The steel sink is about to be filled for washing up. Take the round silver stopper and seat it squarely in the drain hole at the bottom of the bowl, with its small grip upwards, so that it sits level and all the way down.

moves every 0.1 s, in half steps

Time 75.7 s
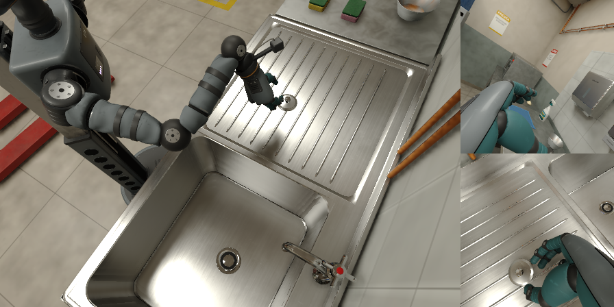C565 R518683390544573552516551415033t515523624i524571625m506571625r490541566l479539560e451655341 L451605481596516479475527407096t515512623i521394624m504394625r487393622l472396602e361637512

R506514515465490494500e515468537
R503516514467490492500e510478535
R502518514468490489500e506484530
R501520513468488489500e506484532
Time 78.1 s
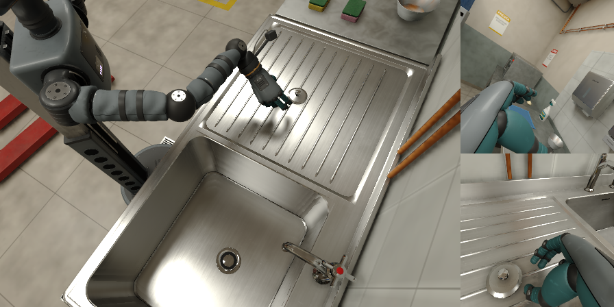C565 R526700396549585518534500406033t515523624i524571625m506571625r490541566l479539560e453651358 L451605481596516479475527407096t515512623i521394624m504394625r487393622l472396602e361637512

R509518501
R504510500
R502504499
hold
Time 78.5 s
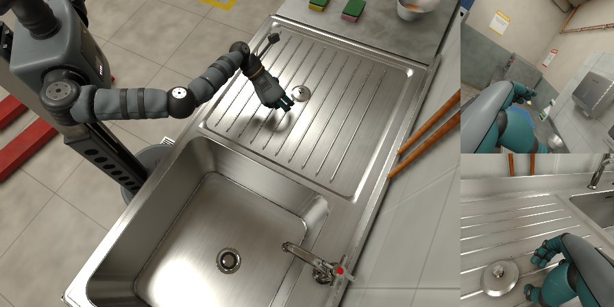C565 R528703397549585518534500406033t515523624i524571625m506571625r490541566l479539560e453652361 L451605481596516479475527407096t515512623i521394624m504394625r487393622l472396602e361637512

hold
hold
R497482497502494499500
R499462498502488499500
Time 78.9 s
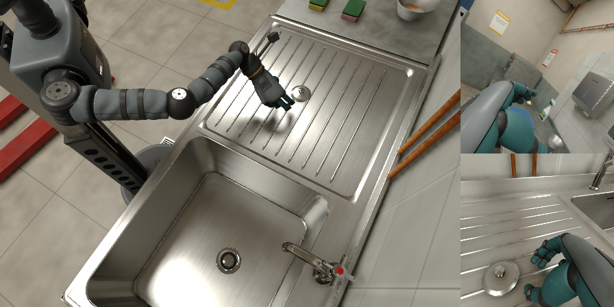C565 R528701397549585520537500407033t515523624i524571625m506571625r490541566l479539560e453651359 L451605481596516479475527407096t515512623i521394624m504394625r487393622l472396602e361637512

R509450501500480500500
R521450509500474500500
R536464520500470500500
R545486525500470500500
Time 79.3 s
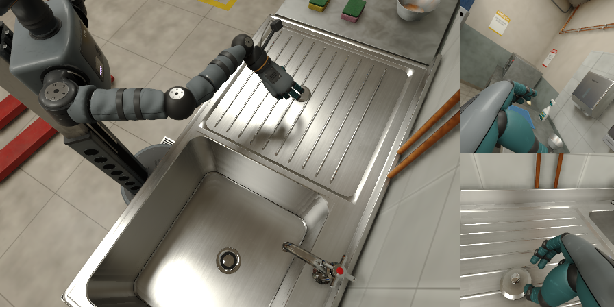C565 R532692400545585528552500415033t515523624i524571625m506571625r490541566l479539560e454646356 L451605481596516479475527407096t515512623i521394624m504394625r487393622l472396602e361637512

R540516525500474500500
R529538519499480498500
R516544509
R507538501502498499500
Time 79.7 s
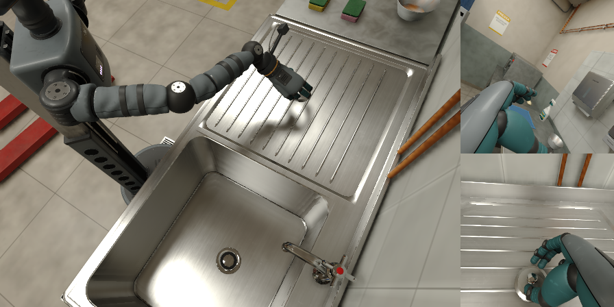C565 R540700405540585534564500423033t515523624i524571625m506571625r490541566l479539560e453649363 L451605481596516479475527407096t515512623i521394624m504394625r487393622l472396602e361637512

R499530498
R497520497
hold
R497502497
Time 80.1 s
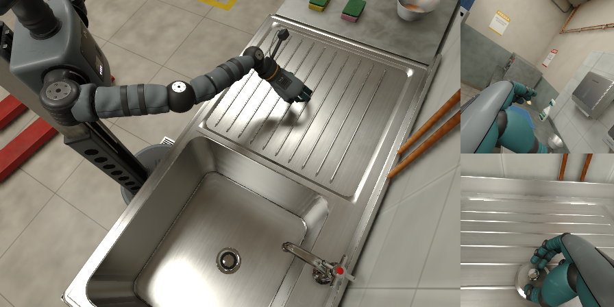C565 R540703405541585534564500423033t515523624i524571625m506571625r490541566l479539560e453651365 L451605481596516479475527407096t515512623i521394624m504394625r487393622l472396602e361637512

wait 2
Rt500502500i500498500m500498500
Rt500505500i500496500m500495500
Ri500496500
Rt500504500i500496500m500495500
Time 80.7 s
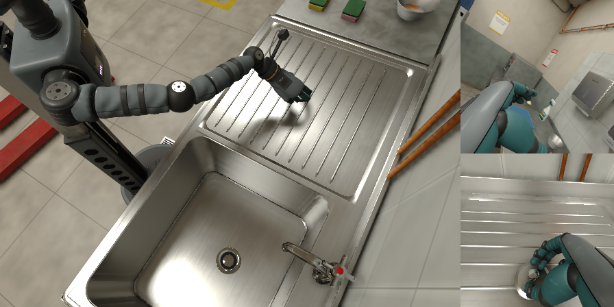C565 R540703405541585534564500423026t515527624i524568625m506569625r490541566l479539560e453651365 L451605481596516479475527407096t515512623i521394624m504394625r487393622l472396602e361637512

Rt500504500i500496500m500495500
Rt500504500i500496500m500495500
Rt500504500i500496500m500494500
Rt500499500i500495500m500494500
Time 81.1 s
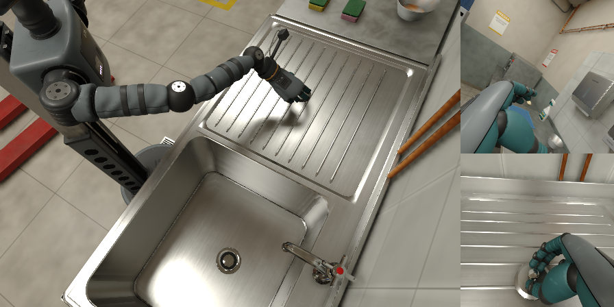C565 R540703405541585534564500423018t515530624i524563625m506564626r490541566l479539560e453651365 L451605481596516479475527407096t515512623i521394624m504394625r487393622l472396602e361637512

Ri500495500m500494499
Ri500501500m500493499
Ri500502500m500494500
Rt500504499i500497499m500499499
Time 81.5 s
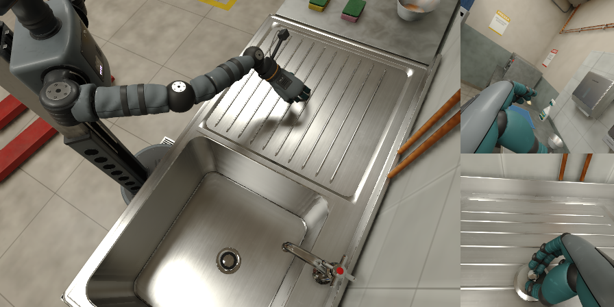C565 R540703405541585534564500423018t515528625i524562626m507559626r490541566l479539560e453651365 L451605481596516479475527407096t515512623i521394624m504394625r487393622l472396602e361637512

Rt500509498i499494499m499497498r500500498l500500498
Rt501512497i499493498m499496497r500500497l500500497
R497498497m499495498r500500497
R494492496m500495498r500500497l501500497
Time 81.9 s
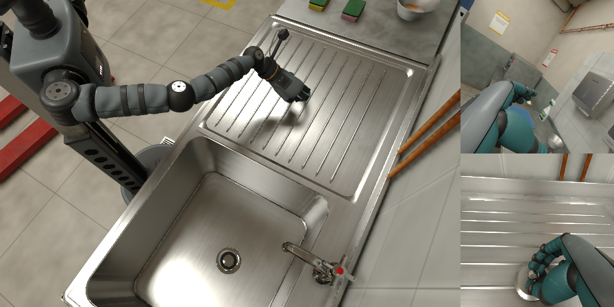C565 R540703405540585534564500423014t515530624i524560625m506560625r490540564l479539557e453651365 L451605481596516479475527407096t515512623i521394624m504394625r487393622l472396602e361637512

R491482495t501506498i499496499m500496498r500500497
R489468494r500500497l500500498
R486460493m500497499r500500497l500500498
R486458493l500501498
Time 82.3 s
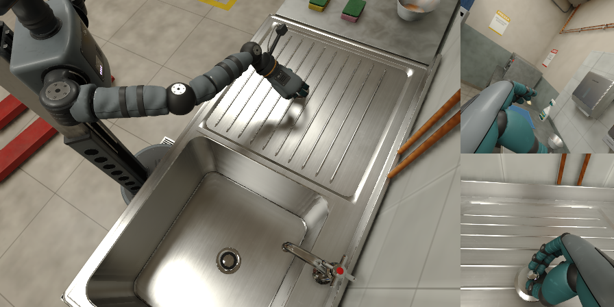C565 R538698404541585534564500423015t515529624i523559625m506559625r490540560l479539554e454649361 L451605481596516479475527407096t515512623i521394624m504394625r487393622l472396602e361637512

R489464494
R491478495t501507499r499501499l500501499
hold
hold
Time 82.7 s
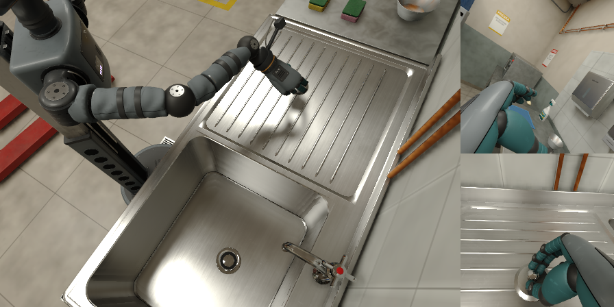C565 R537693404541585534564500423015t515529624i523560625m506559625r490541559l479540553e454646358 L451605481596516479475527407096t515512623i521394624m504394625r487393622l472396602e361637512

Rr500501499l500501499
R496498495
R489494478500504500500
R481490458499510498500
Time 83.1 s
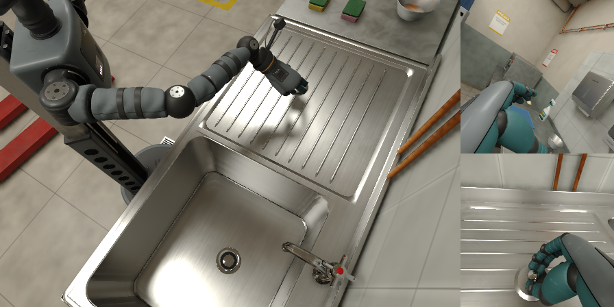C565 R536692402541585533563500422015t515529624i523560625m506559625r490542558l478541552e454646356 L451605481596516479475527407096t515512623i521394624m504394625r487393622l472396602e361637512

R474490439499512498500
R468490425500514500500
R462490412500518500500t501509498r500501499
R458488405500520500500t501510498i500495499
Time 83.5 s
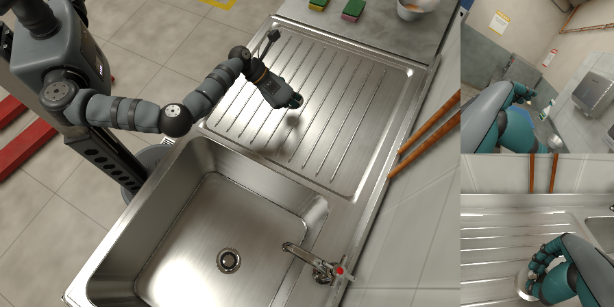C565 R530690387545585528554499416015t515530624i523560625m506559625r490542557l478541552e453645341 L451605481596516479475527407096t515512623i521394624m504394625r487393622l472396602e361637512

R454490402500520500500t501510497m500496498r500501499l500500499
R454490402501520502500i499494498
R455494404501520502500r500501499
R455496404501520502500
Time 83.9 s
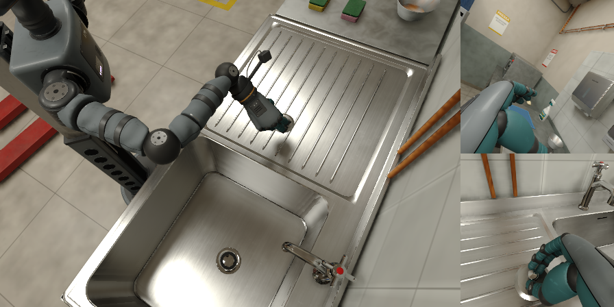C565 R522688368548585522542500409014t515530624i524559625m507559625r490543557l478541551e447643324 L451605481596516479475527407096t515512623i521394624m504394625r487393622l472396602e361637512

R452500403501520502500
R453502405500520500500
R453508405500520500500t501509498i499496499m499497499
R454514406500520500500t501508498
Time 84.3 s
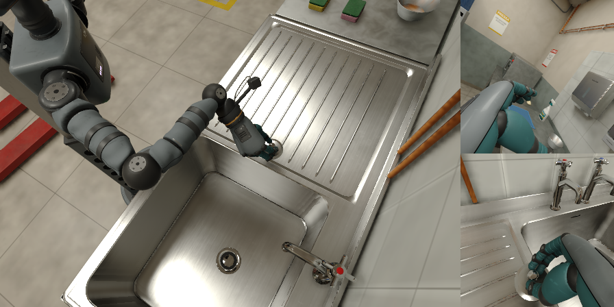C565 R512689346551585515528500404014t515530624i524559625m507559625r490543556l478541551e437643310 L451605481596516479475528407096t515512623i521394624m504394625r487393622l472396602e361637512

R453524409501520502500t501507499
R453532411499522503500m500498499r500499501l501500501
R458544416498522501500
R460554421500522500500
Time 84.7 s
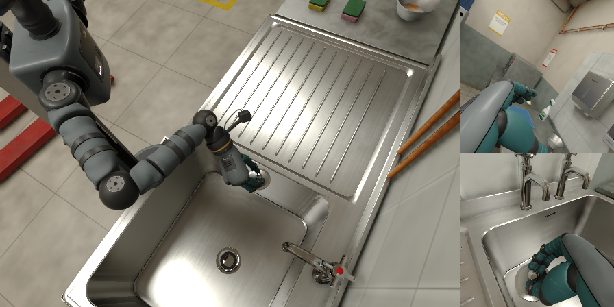C565 R502695326552585507512500401015t515529625i523560626m506559625r490543557l478541551e427644300 L451605481596516479475528407096t515512623i521394624m504394625r487393622l472396602e361637512

R460564428500522500500
R462570433500522500500
R464576437500520500500
R465578441500518500500
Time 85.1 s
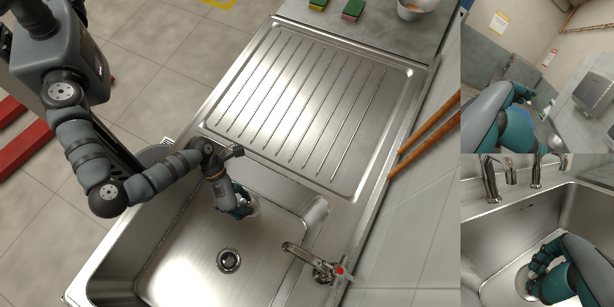C565 R493712308553585497494501400015t515530625i523560626m506559625r490542557l479541552e421646297 L451605481596516479475528407096t515512623i521394624m504394625r487393622l472396602e362637512

R464580443498518501500t501509497m500497499
R465582445500518500500t501510497i499495498r499500499
R465584450500518500500i499494498l500500499
R465584451500516500500m500496499r500501499
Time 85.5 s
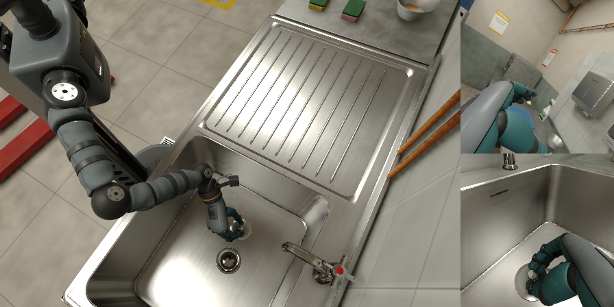C565 R486731295552585490481500402014t515530624i523560625m506559625r490542557l478541552e421651298 L451605481596516479475528407096t515512623i521394624m504394625r487393622l472396602e362637512

R465584451501514502500
R465584451500514500500
R464584452498514501500e514536524
R462582453498512501500
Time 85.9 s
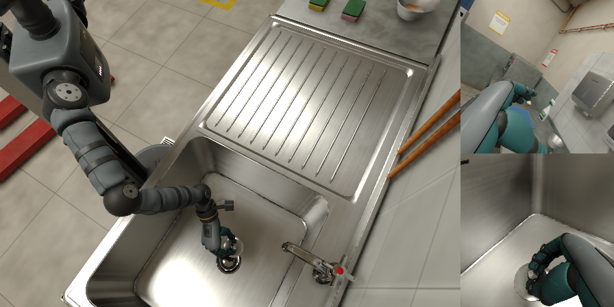C565 R478750284550585484470500405014t515530624i523560625m506559626r490543556l478541551e423659302 L451605481596516479475528407096t515512623i521394624m504394625r487393622l472396602e361637512

R468570459500510500500
R472558468500506500500
R478540478500504500500
R483526485500504500500
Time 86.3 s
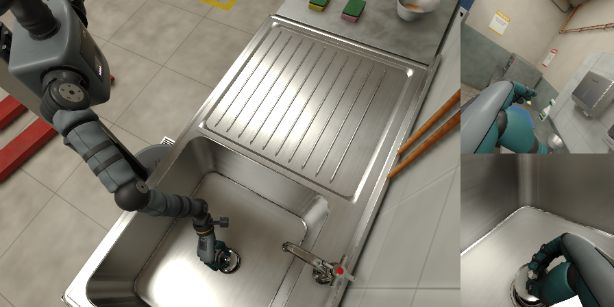C565 R472764276550585482465500406014t515530624i523560625m506559626r490543556l478541551e424668307 L451605480596516479475528407096t515512623i521394624m504394625r487393622l472396602e361637512

R491512493
Rt500506499i500496499m500498499
Rl500500501
Rr500499501
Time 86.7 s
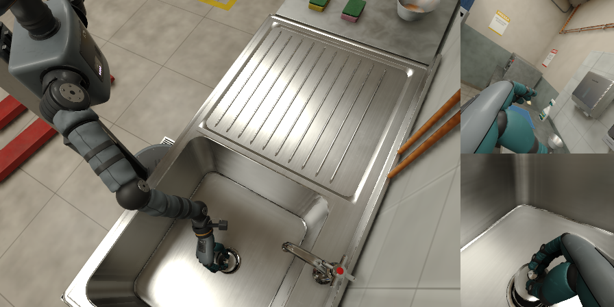C565 R471765275549585481464500407015t514529624i524559625m506559625r490543556l478541551e424669307 L451605481596516479475528407096t515512623i521394624m504394625r487393622l472396602e361637512

Rt501507498
hold
hold
R499496503
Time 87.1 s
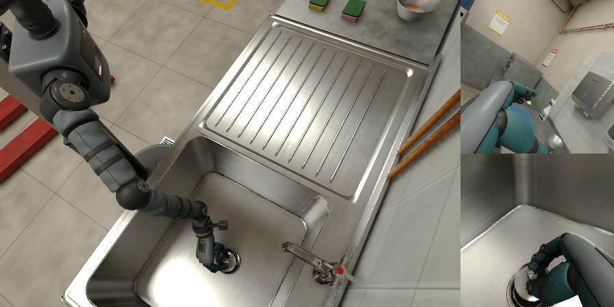C565 R471765275549585481464500407015t514530624i524559626m507559625r490542557l478541552e424669307 L451605481596516479475528407096t515512623i521394624m504394625r487393622l472396602e361637512

hold
hold
hold
R500512504
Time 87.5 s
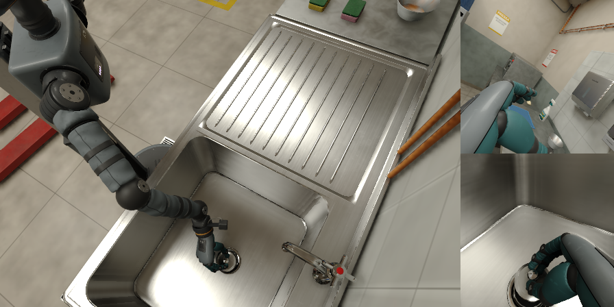C565 R472765276549585481464500407015t514530624i524559626m507559625r490542557l478541552e424669307 L451605481596516479475528407096t515512623i521394624m504394625r487393622l472396602e361637512

R503524507
R502528510
R500522506
R499518503
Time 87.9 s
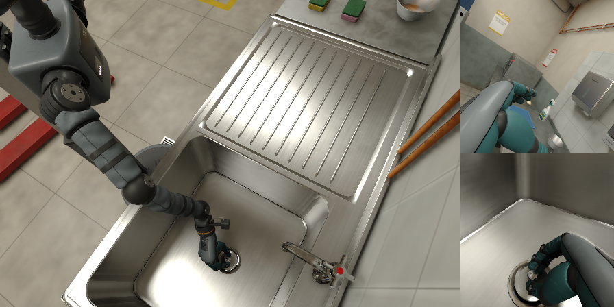C565 R472771277549585481464500407015t514530624i524559626m507559625r490542557l478541552e425674312 L451605481596516479475528407096t515512623i521394624m504394625r487393622l472396602e361637512

R498516501t502507498i499495498
R498512501
R498510501
R496512501t502509499
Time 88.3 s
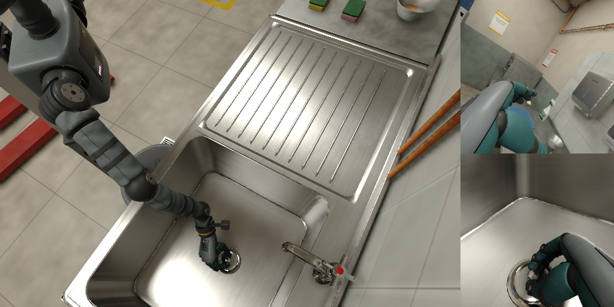C565 R472773277550585481464500407014t515529624i524559625m507558625r490542557l478541552e425677315 L451605481596516479475527407096t515512623i521394624m504394625r487393622l472396602e361637512

R497514503t502510498r500501499
Rt502512497l501500499
Rt501511497
hold
hold
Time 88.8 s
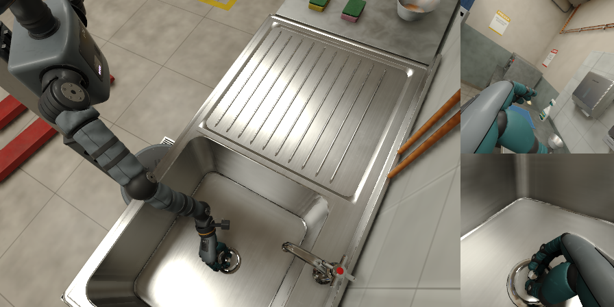C565 R472773277550584480464499407014t516529624i524558625m507558624r490543556l479541551e425678316 L451605481596516479475527407096t515512623i521394624m504394625r487393622l472396602e362637512

R497506503t500508498i499497499
R497500503t500503499i500499499m500499500
R497500503t500499500i500501500m500500499
Rt500498500m500501499
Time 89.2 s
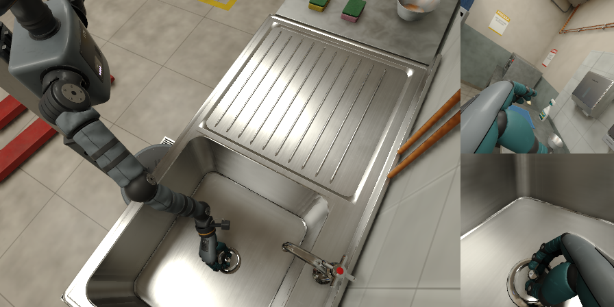C565 R472773277549585481464500407016t516528624i524560625m507559624r490543556l479541551e425677314 L452605480596516479475528407096t515512623i521394624m504394625r487393622l472396602e362637512

R496498501t500498500i500501500m500502500
R498496501t500497500i500502500m500502500
R498494501t500495500i500507500m500508501r500499501l500499501
R498490501t500491500i500513500m500512501r500500503l501498503
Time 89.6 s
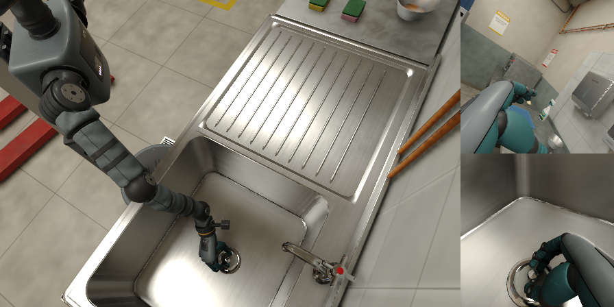C565 R472773277549585481464500407026t515524624i524565625m507565624r490542557l478541552e425676314 L451605481596516479475528407096t515512623i521394624m504394625r487393622l472396602e361637512

R498482501t500494500m500511501r500498506l500498505
R496472501t500497500r500499503
R492456501m499502500r500497504
R491442504499500498500m499501500r500498503l500500502
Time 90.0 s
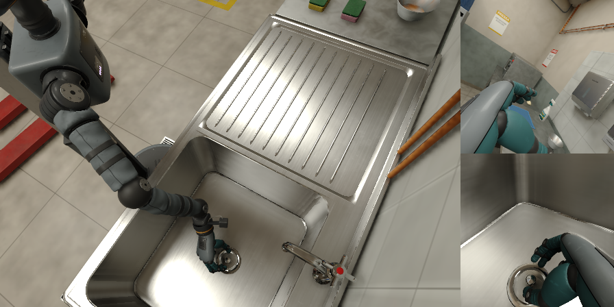C565 R471765278549585481464500407040t515519624i524574625m506574625r491540562l478539556e424670308 L451605481596516479475528407096t515512623i521394624m504394625r487393622l472396602e361637512

R490426506498504494500r500499503
R488416507494510491500l501500502
R488412507494512490500r500500502
R488412509493514488500r500500502l500500502
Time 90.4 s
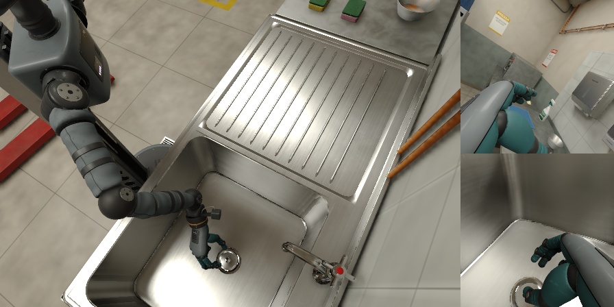C565 R469746279553581474458499409040t515519624i524574625m506574625r491539565l479539558e420658299 L451605481596516479475528407096t515512623i521394624m504394625r487393622l472396602e361637512

R488410509492516486500
R488410509492516486500l500500501
R488412509492514486500
R488412509492514486500
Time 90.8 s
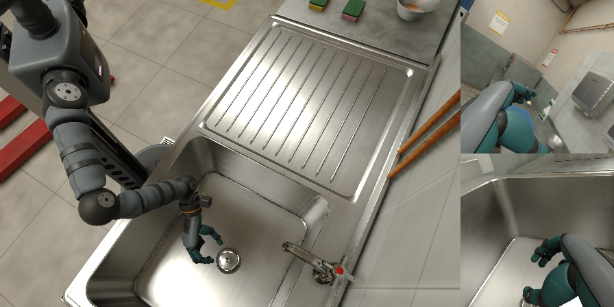C565 R467726280557573463448499415040t515519624i524574625m506574625r490540566l479539559e415649294 L451605481596516479475528407096t515512623i521394624m504394625r487393622l472396602e361637512

R488412509492516486500
R489414511490516487500
R491420510490514487500
R492430507493514488500
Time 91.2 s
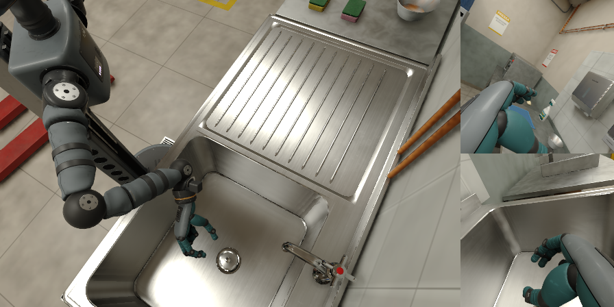C565 R465710282559566454439499421040t515519624i524574625m506574625r490540566l479539559e411644292 L451605481596516479475528407096t515512623i521394624m504394625r487393622l472396602e361637512

R491444506494510491500
R495460504498506494500
R496480501499504496500
R498494501
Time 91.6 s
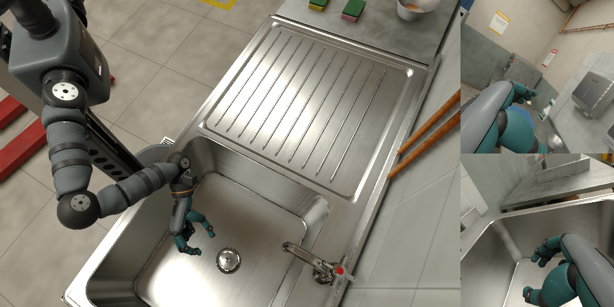C565 R464701283560562449435500424040t515519624i524574625m506574625r490540566l479539559e409642291 L451605481596516479475528407096t515512623i521394624m504394625r487393622l472396602e361637512

hold
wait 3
R496502501
hold
R498500501
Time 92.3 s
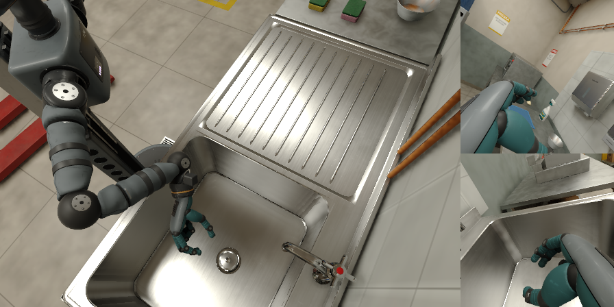C565 R464701283560562449435500424040t515519624i524574625m506574625r490540566l479539559e409642291 L451605481596516479475528407096t515512623i521394624m504394625r487393622l472396602e361637512

hold
hold
hold
hold
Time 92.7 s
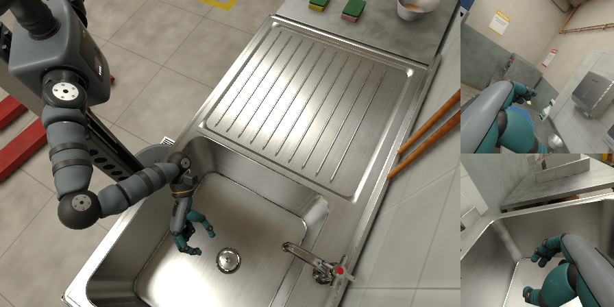C565 R464701283560562449435500424040t515519624i524574625m506574625r490540566l479539559e409642291 L451605481596516479475528407096t515512623i521394624m504394625r487393622l472396602e361637512

hold
hold
hold
hold
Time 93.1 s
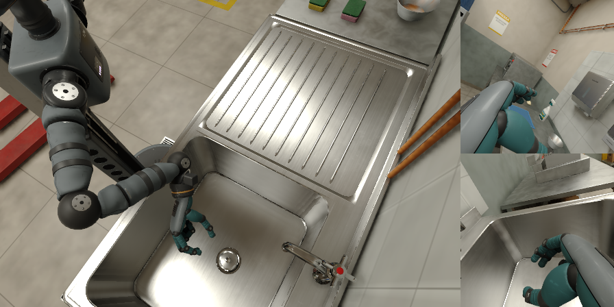C565 R464701283560562449435500424040t515519624i524574625m506574625r490540566l479539559e409642291 L451605481596516479475528407096t515512623i521394624m504394625r487393622l472396602e361637512

done
